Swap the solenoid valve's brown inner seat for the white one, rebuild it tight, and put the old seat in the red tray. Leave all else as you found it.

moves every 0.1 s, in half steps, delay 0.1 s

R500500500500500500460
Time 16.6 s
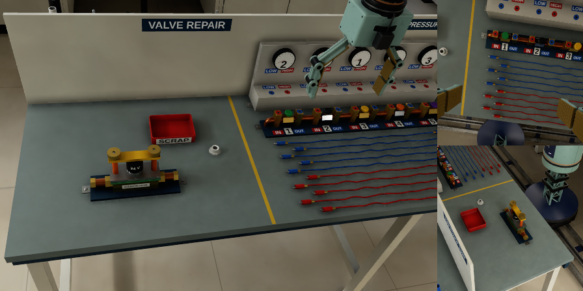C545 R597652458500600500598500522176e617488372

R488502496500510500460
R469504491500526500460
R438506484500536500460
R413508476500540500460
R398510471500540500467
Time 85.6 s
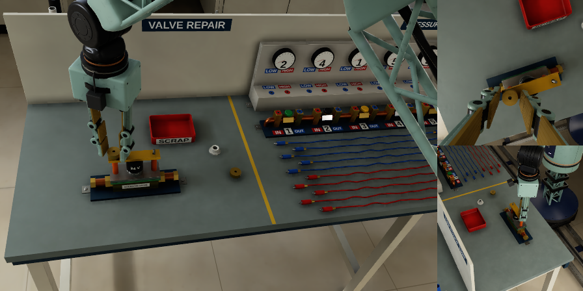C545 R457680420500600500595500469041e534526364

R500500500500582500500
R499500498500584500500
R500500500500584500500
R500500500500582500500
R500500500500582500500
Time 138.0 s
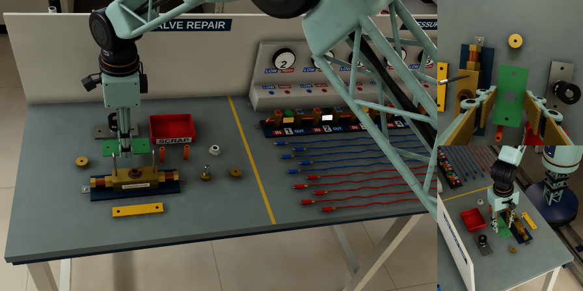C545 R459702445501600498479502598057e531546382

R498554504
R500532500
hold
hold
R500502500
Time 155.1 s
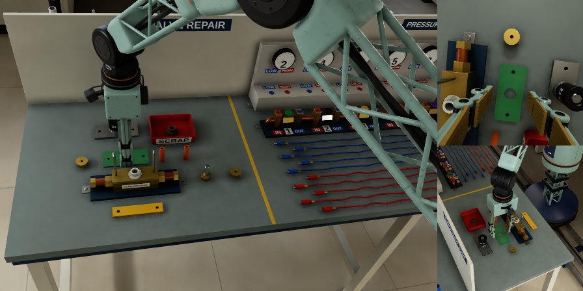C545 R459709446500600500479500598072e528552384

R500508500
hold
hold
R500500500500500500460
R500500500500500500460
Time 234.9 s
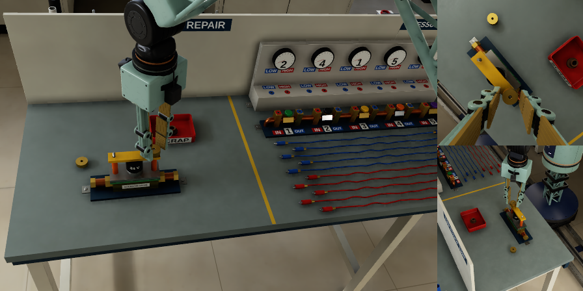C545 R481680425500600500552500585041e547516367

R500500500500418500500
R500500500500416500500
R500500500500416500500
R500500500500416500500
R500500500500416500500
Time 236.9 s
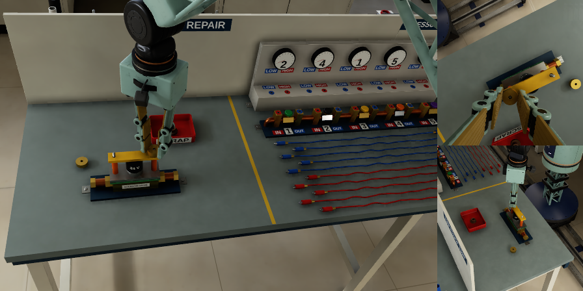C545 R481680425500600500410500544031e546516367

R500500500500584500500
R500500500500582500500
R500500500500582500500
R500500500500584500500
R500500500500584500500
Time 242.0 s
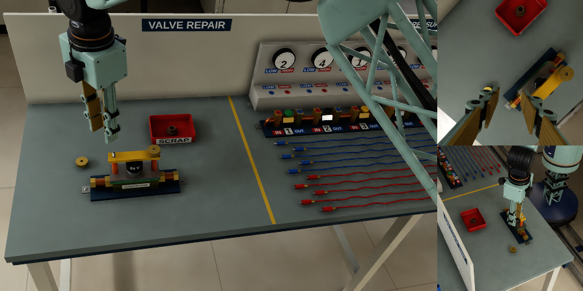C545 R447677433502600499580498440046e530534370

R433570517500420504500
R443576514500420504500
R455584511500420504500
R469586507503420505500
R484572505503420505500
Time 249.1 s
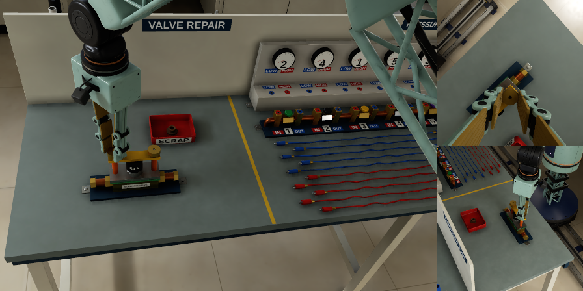C545 R457680420500600500427500569031e534525364

R500502500500586500500
R500502500500584500500
R500502500500584500500
R500502500500584500500
R500502500500584500500
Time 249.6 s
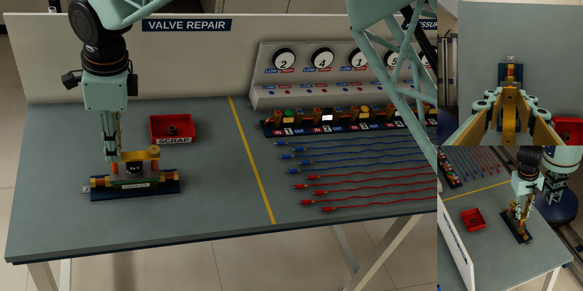C545 R457680420500600500497500600031e534525364

R500502500500586500500
R500502500500586500500
R500502500500584500500
R500502500500584500500
R500502500500584500500
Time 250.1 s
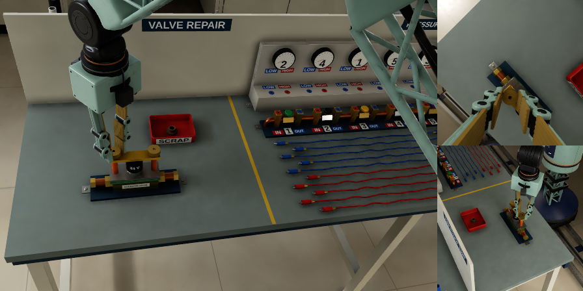C545 R457680420500600500568500574031e534525364

R500502500500584500500
R500502500500584500500
R500502500500586500500
R500502500500586500500
R500502500500584500500
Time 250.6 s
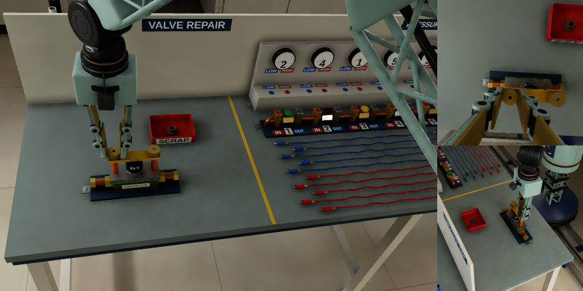C545 R457680420500600500600500505031e534525364

R500502500500584500500
R500502500500586500500
R500502500500586500500
R500502500500584500500
R500502500500584500500
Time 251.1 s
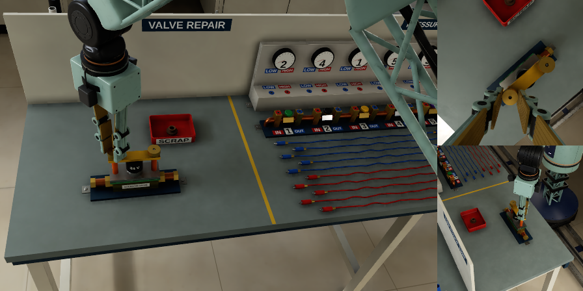C545 R457680420500600500575500434031e534525364

R500502500500586500500
R500502500500584500500
R500502500500584500500
R500502500500586500500
R500502500500586500500
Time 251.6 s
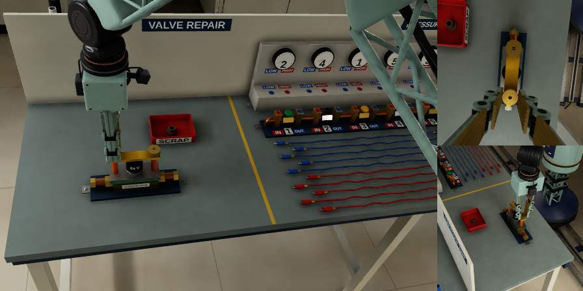C545 R457680420500600500508500400031e534525364

R500502500500578500500
R500502500500550500500
R500502500500520500500
hold
hold
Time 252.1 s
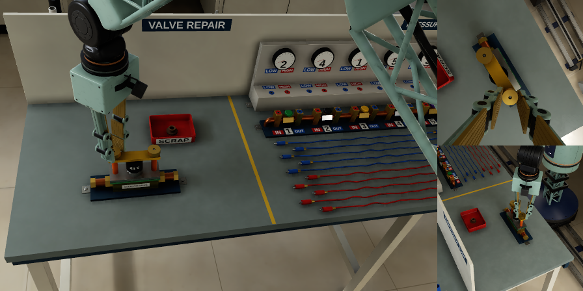C545 R457680420500600500455500411031e534525364

R500502500500466500510
R500502500500432500500
R500502500500414500500
R500502500500412500500
R500500500500414500500
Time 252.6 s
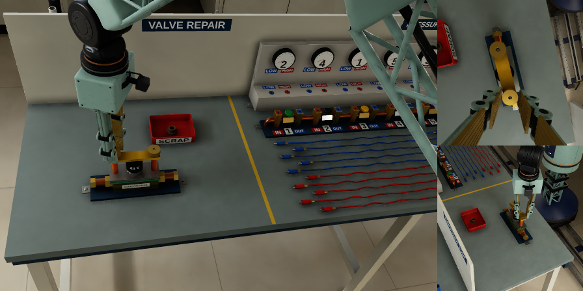C545 R457680420500600500492500400041e534525364

R500498500500416500500
R500498500500416500500
R500500500500416500500
R500500500500418500500
R500500500500418500500
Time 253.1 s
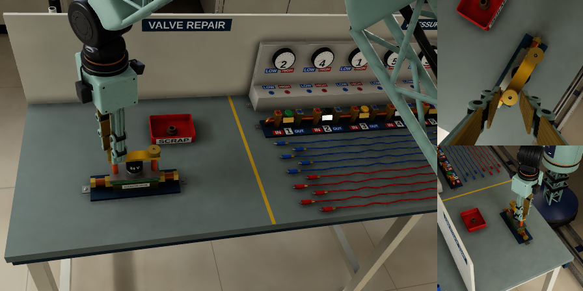C545 R457680420500600500564500423041e534525364

R500498500500416500500
R500500500500416500500
R500500500500416500500
R500500500500418500500
R500500500500418500500
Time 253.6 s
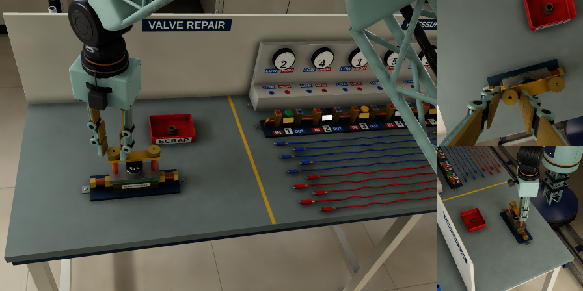C545 R457680420500600500599500489041e534525364

R500500500500418500500
R500500500500416500500
R500500500500416500500
R500500500500416500500
R500500500500416500500
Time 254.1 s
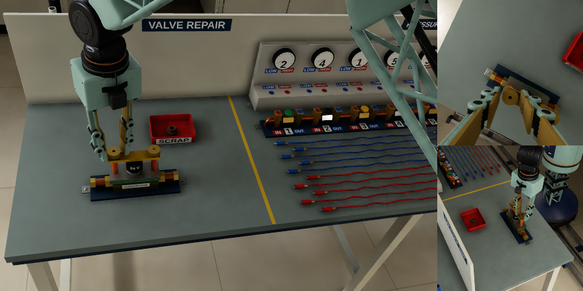C545 R457680420500600500580500561041e534525364

R500500500500418500500
R500500500500418500500
R500500500500416500500
R500500500500416500500
R500500500500418500500
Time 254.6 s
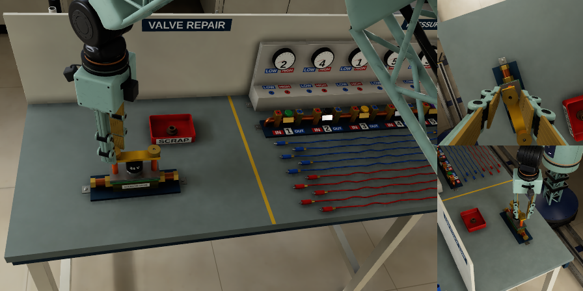C545 R457680420500600500515500599041e534525364

R500500500500416500500
R500498500500416500500
R500500500500418500500
R500500500500416500500
R500500500500416500500
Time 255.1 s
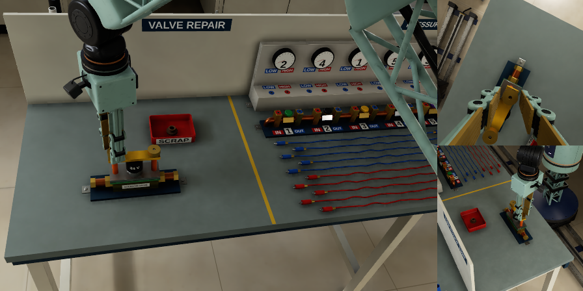C545 R457680420500600500443500582041e534525364

R500500500501418502500
R500500500501418502500
R500500500500416500500
R500500500500416500500
R500500500500416500500
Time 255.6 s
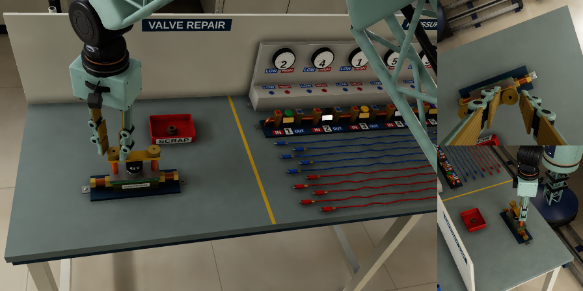C545 R457680420500600500402500520041e534525364

R500498500500428500460
R500500500500486500500
R500500500500548500500
R500500500500580500500
R500500500500584500500
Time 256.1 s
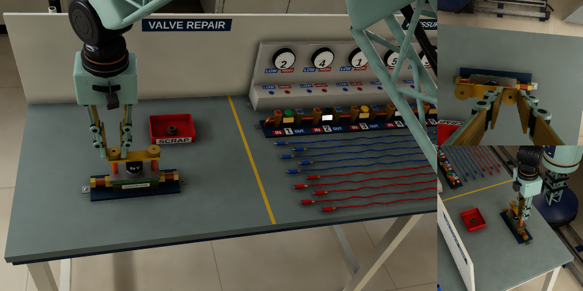C545 R457680420500600500400500490031e534525364

R500500500500584500500
R500500500500584500500
R500500500500584500500
R500500500500584500500
R500500500500584500500
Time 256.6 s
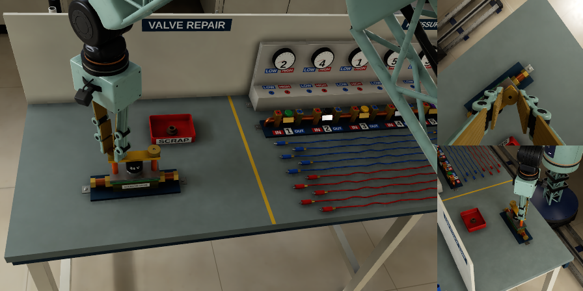C545 R457680420500600500422500562031e534525364

R500500500500584500500
R500500500500584500500
R500500500500584500500
R500500500500584500500
R500500500500582500500
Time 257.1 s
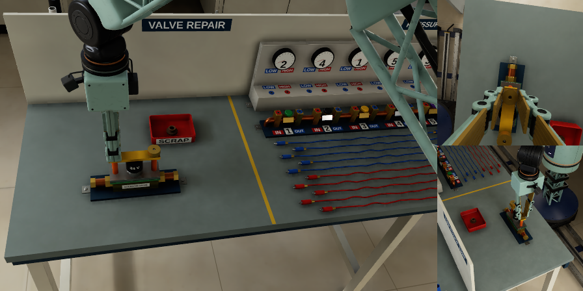C545 R457680420500600500487500599031e534525364

R500500500500584500500
R500500500500584500500
R500500500500584500500
R500500500500582500500
R500500500500584500500
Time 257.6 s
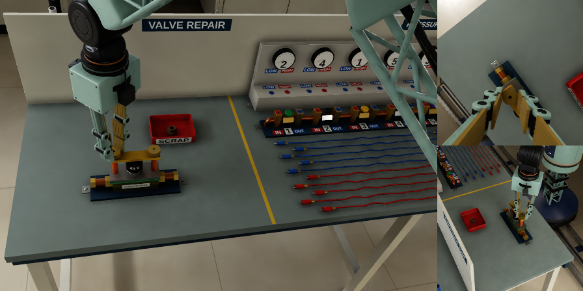C545 R457680420500600500559500581031e534525363

R500500500500584500500
R500500500500584500500
R500500500500584500500
R500500500500584500500
R500500500500582500500
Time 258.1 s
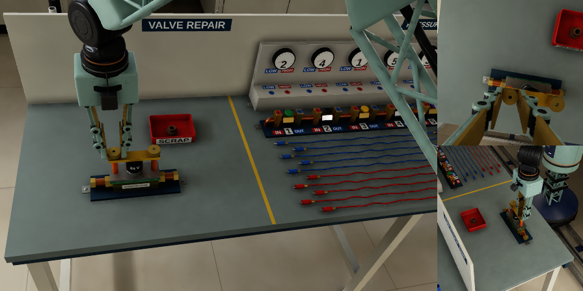C545 R457680420500600500599500517031e534525363

R500500500500582500500
R500500500500584500500
R500500500500584500500
R500500500500584500500
R500500500500584500500
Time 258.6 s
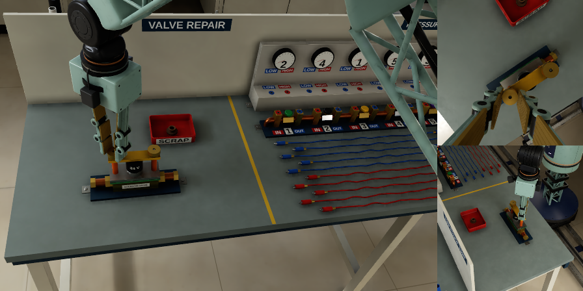C545 R457680420500600500583500444031e534525364

R500500500500584500500
R500500500500584500500
R500500500500584500500
R500500500500582500500
R500500500500582500500
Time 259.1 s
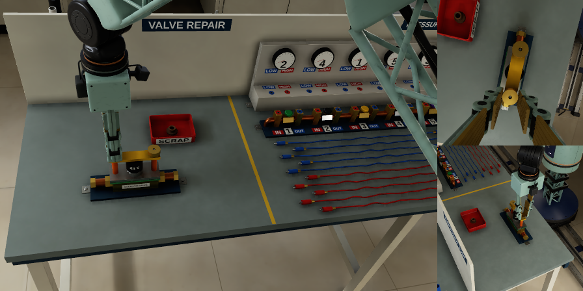C545 R457680420500600500521500402031e534525364

R500500500500584500500
R500500500500578500500
R500500500500550500500
hold
hold
